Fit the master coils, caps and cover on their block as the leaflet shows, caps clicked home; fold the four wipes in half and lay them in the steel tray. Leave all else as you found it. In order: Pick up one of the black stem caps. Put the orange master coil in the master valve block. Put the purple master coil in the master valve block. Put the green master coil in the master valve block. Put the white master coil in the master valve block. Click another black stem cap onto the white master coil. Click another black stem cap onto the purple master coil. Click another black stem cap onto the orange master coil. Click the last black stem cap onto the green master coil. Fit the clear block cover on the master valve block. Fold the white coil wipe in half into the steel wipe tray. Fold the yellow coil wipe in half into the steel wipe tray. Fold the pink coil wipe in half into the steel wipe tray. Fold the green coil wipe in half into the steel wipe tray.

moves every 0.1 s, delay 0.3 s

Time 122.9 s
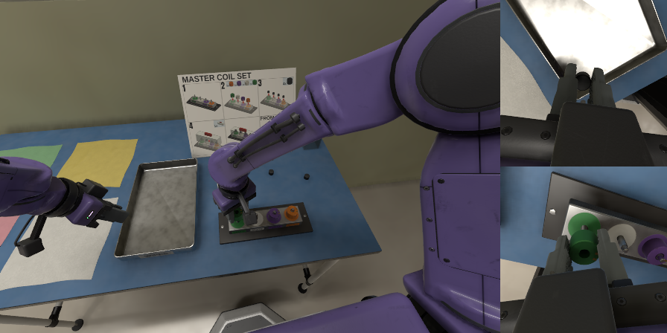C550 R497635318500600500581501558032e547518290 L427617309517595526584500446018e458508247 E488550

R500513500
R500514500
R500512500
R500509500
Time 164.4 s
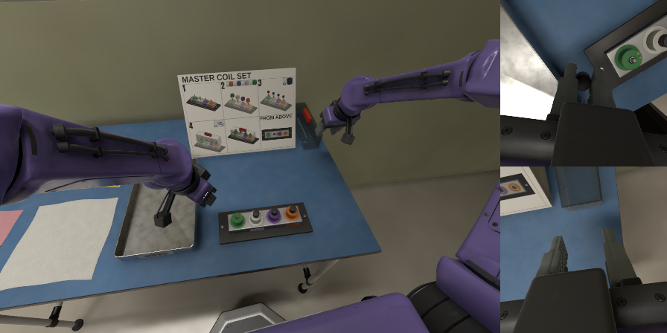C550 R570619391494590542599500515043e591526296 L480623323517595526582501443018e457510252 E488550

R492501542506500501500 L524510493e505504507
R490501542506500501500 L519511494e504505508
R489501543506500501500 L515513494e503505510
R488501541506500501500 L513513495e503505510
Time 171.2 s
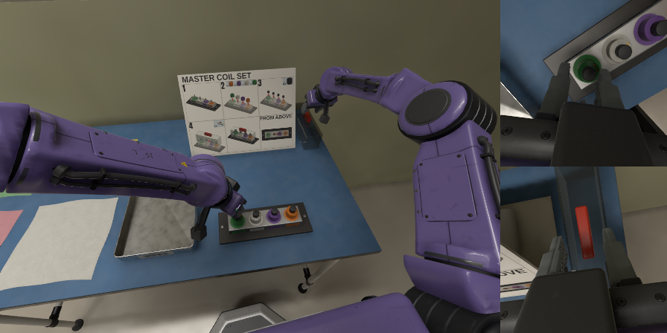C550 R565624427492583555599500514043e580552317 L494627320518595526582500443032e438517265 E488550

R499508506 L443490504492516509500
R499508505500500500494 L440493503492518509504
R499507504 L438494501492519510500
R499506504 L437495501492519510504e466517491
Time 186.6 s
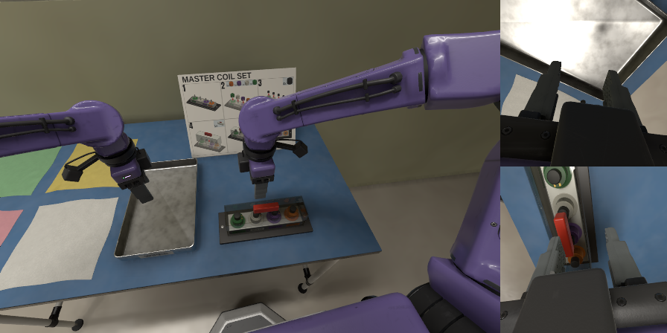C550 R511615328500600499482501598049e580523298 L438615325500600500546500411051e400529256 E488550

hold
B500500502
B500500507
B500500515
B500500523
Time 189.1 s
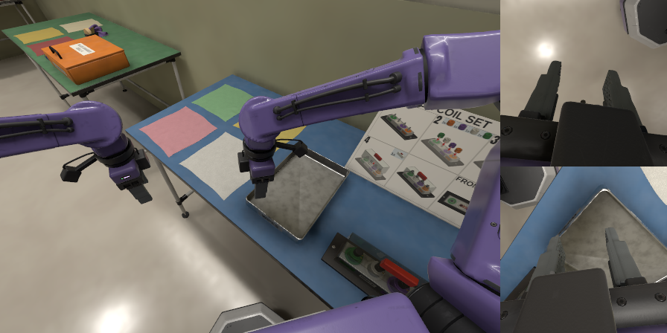C550 R511615328500600499482501598049e582523296 L437615324500600500546500411051e401530259 E488550

B500500573
B500500568
B500500562
B500500556
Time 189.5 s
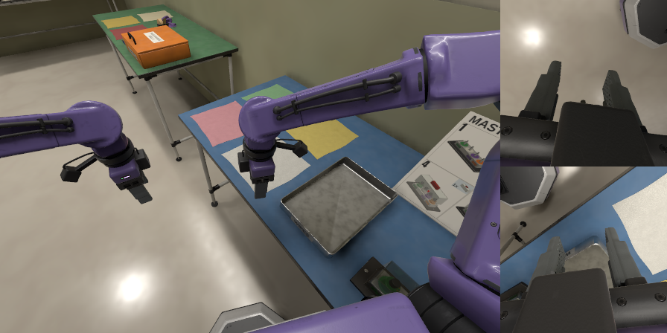C550 R511615328500600499482501598049e582523296 L437615324500600500546500411051e401530259 E488550

B500500550
R501500500 L501500500 B500500544
B500500537
B500500529
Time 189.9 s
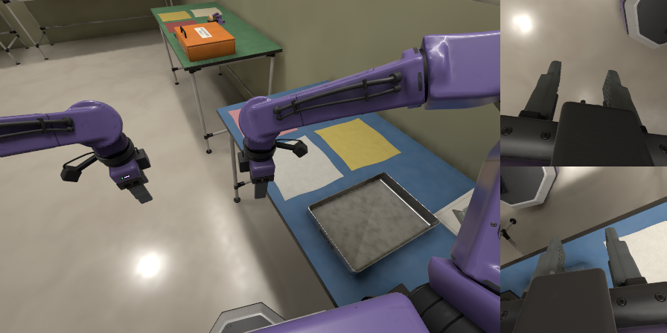C550 R511615328500600499482501598049e581523297 L437615324500600500546500411051e401530258 E488550

R501500500 B500500522
B500500514
R502500500 L502500501
B503500501
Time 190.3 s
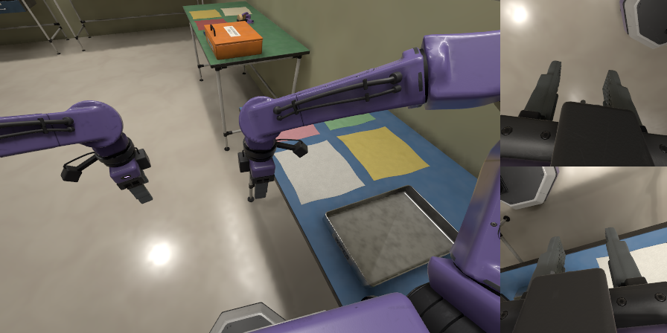C550 R511615328500600499482501598049e581523297 L438615324500600500546500411051e400530257 E488550

B511500500
B520500500
B529500499
B538500499
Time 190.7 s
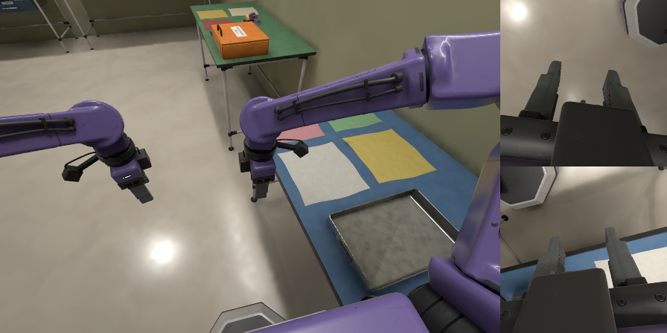C550 R511615328500600499482501598049e580523298 L438615325500600500546500411051e400530257 E488550

L499501502 B546500499
B552500500
B558500500
B564500500
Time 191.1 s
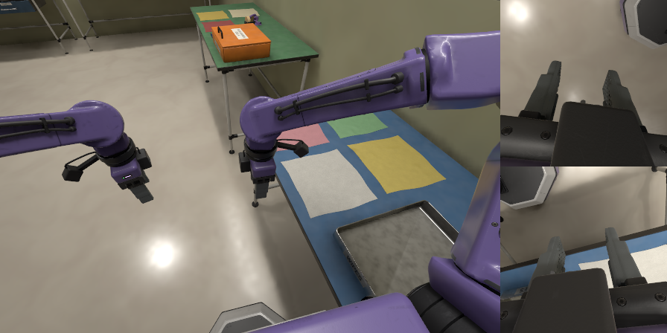C550 R512615328500600499482501598049e581523296 L438615325500600500546500411051e401529254 E488550

B568500500
B571500500
B573500500
B574500500
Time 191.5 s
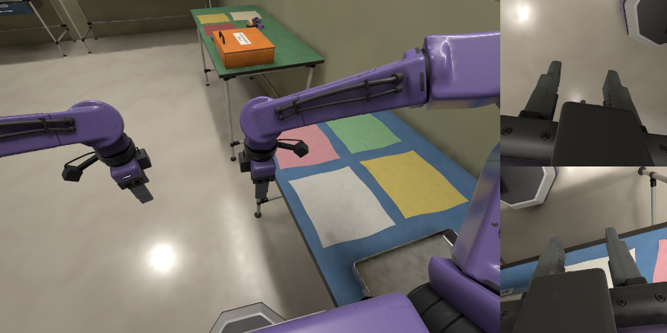C550 R511615328500600499482501598049e581523295 L438615325500600500546500411051e401529253 E488550

B573500500
B571500500
B569500500
B566500500
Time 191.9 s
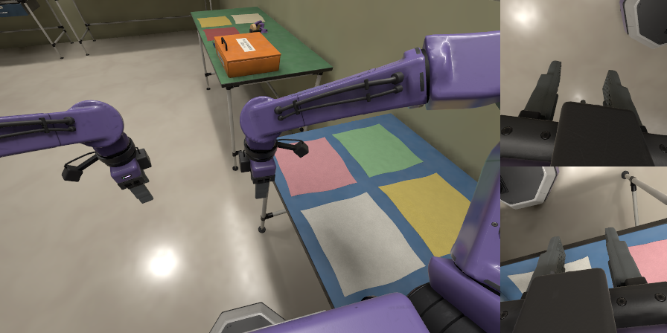C550 R512615328500600499482501598049e581523294 L438615325500600500546500411051e401529252 E488550

B561500500
B555500500
B548500500
B541500500
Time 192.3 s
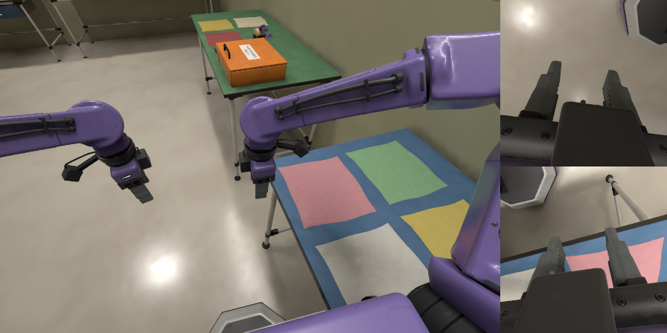C550 R512615328500600499482501598049e581523294 L438615325500600500546500411051e401529253 E488550

B532500500
B524500500
B515500500
hold
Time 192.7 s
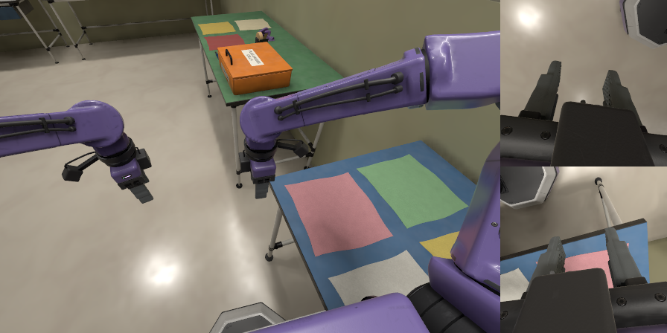C550 R512615328500600499482501598049e581523295 L438615324500600500546500411051e401529254 E488550

B501500496
R500499497501500500500 B500500490
B500500482
B500500475
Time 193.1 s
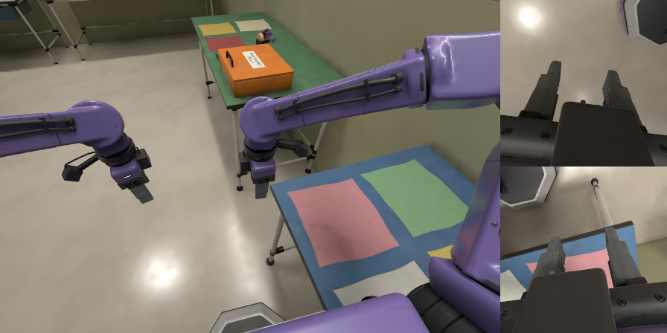C550 R512615328500600499482501598049e580523297 L438615324500600499546500411051e400529256 E488550

R501500502 B500500467
B500500460
R502499499 L502499500 B500500453
B500500447
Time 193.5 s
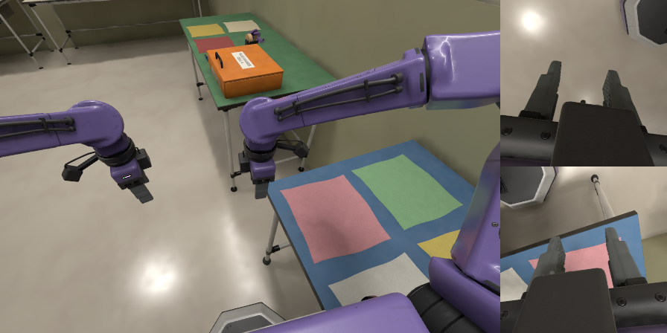C550 R511615328500600500482500598049e579523298 L438615325500600500546500411051e400529255 E488550

L502500501500501500500 B500500442
B500500436
B500500431
R501500500 B500500426
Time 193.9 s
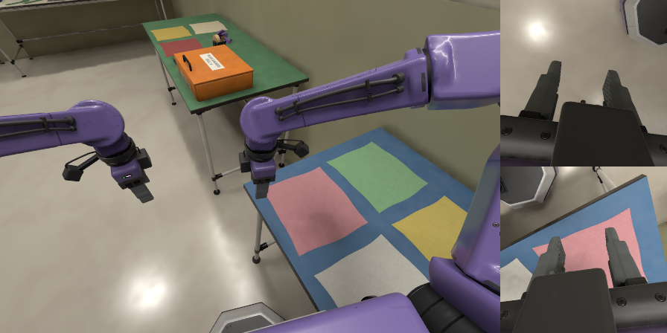C550 R512615328500600500482500598049e579523299 L438615325500600500546500411051e400529254 E488550

B500500423
B500500419
B500500417
B500500415
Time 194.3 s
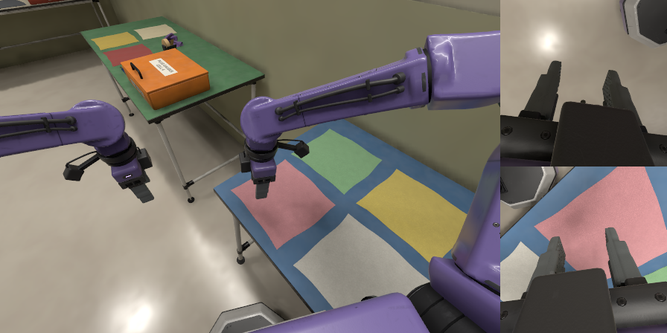C550 R512615328500600500482500598049e578523299 L438615325500600500546500411051e400530254 E488550

B500500413
B500500412
B500500411
B500500412
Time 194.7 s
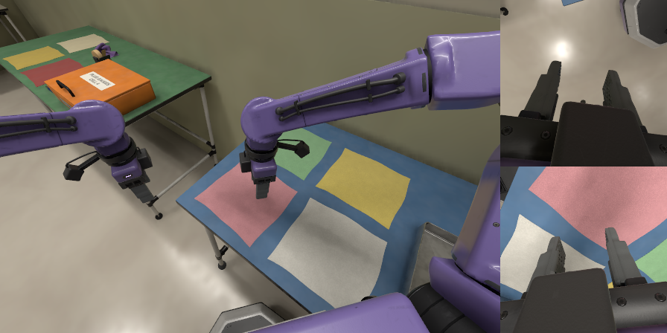C550 R512615328500600500482500598049e578523299 L438615325500600500546500411051e399529253 E488550

B500500413
B500500415
B500500417
B500500421
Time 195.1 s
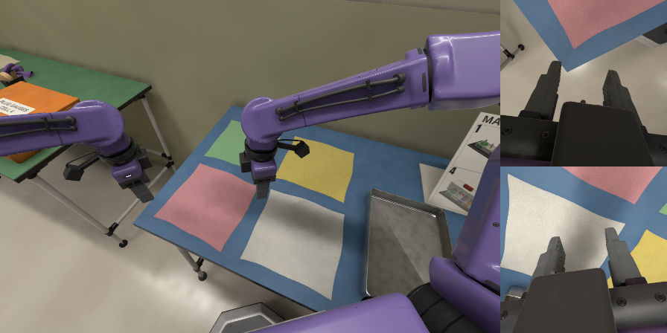C550 R512615328500600500482500598049e578523299 L438615325500600500546500411051e399530253 E488550

B500500425
B500500429
B500500433
B500500439
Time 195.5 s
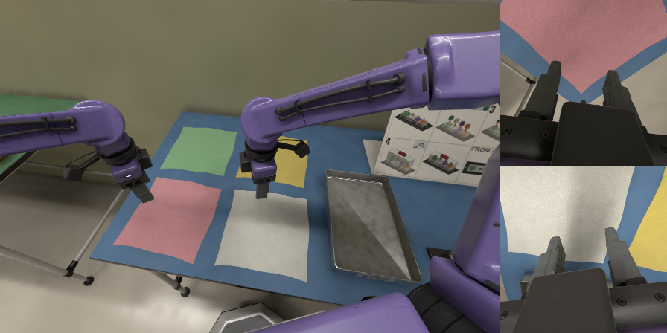C550 R512615328500600500482500598049e578523299 L438615325500600500546500411051e399530254 E488550

B500500445
B500500451
R499500500 L499500499 B500500457
B500500464
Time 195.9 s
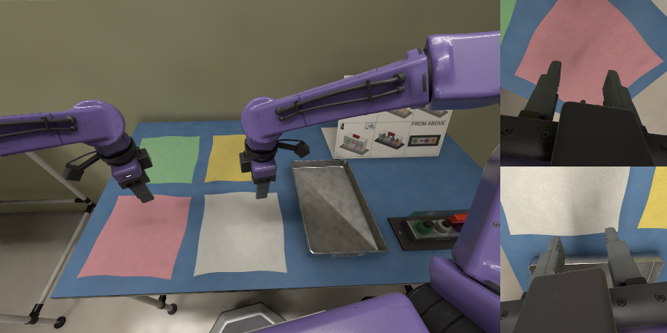C550 R512615328500600500482500598049e579523299 L438615325500600500546500411051e400530254 E488550

B500500471
B500500478
B500500486
R499500500 L499499499 B500500493
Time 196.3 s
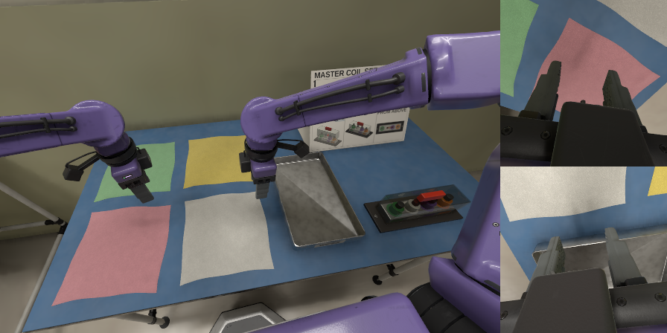C550 R512615328500600500482500598049e580523298 L438615325500600500546500411051e400530255 E488550

hold
hold
L499500500500499500500
hold
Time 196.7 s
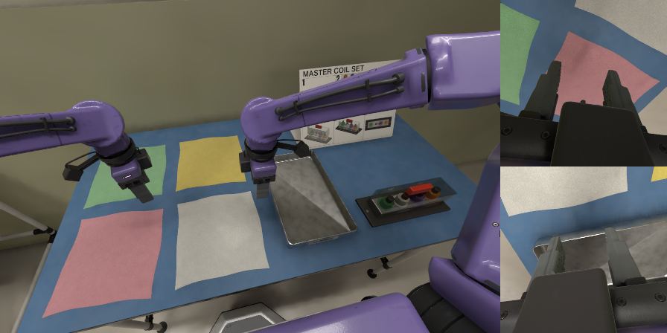C550 R512615328500600500482500598049e580523298 L438615325500600500546500411051e400529256 E488550

hold
hold
R498506498 L505505496500502500500
R497513495 L510511493500503500500
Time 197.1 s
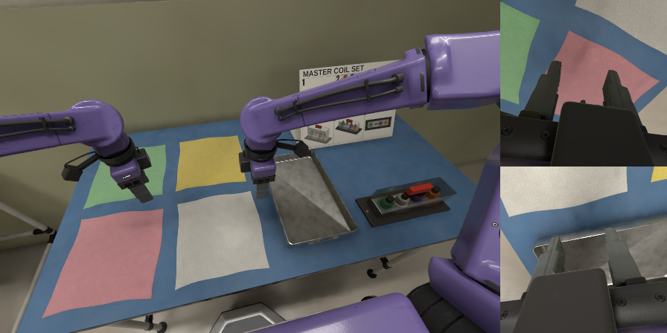C550 R512615328500600500482500598049e580523298 L438615325500600500546500411051e400529256 E488550

R494524490500499500500 L518521487500506500500
R492532487 L525528482500508500500
R490538486500498500500 L529533479500510500500
R490540485 L531535477500510500500
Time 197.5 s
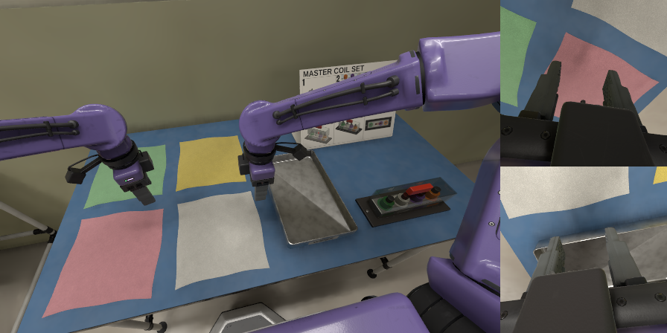C550 R511618327500600500482500598049e579523298 L440617323500600500544500410051e400529257 E488550

R490540485500498501500e478511513 L531535477500510500500e509506517
R491539485e478511513 L531535477500510499500
R493537487e479512512 L529535479500510499500
R494534490500499500500e479511511 L526534481500510499500
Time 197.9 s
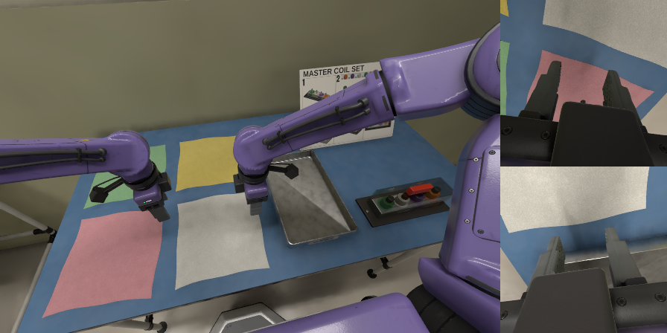C550 R508630323501600500480501598049e573525302 L449628317499600500535500406051e403530261 E488550

R496530494e481512510 L520533486
R497527497e484511509 L513531490
R499524499e487510507 L507529495
R500520499e490509506 L503526498
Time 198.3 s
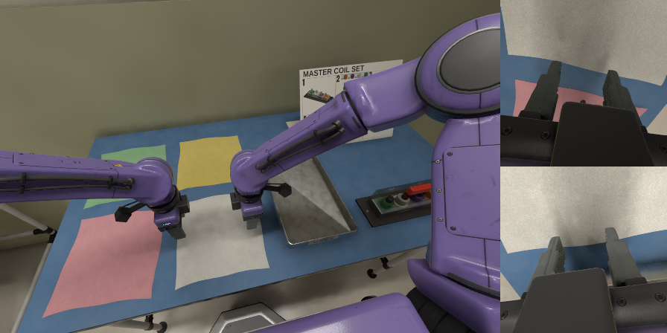C550 R505642319500600499479501598049e565529306 L458640310500600500524500403051e407533267 E488550

R500515500 L501521499
R500511500 L499515500
R500508500 L500510499
R500505500 L500506500
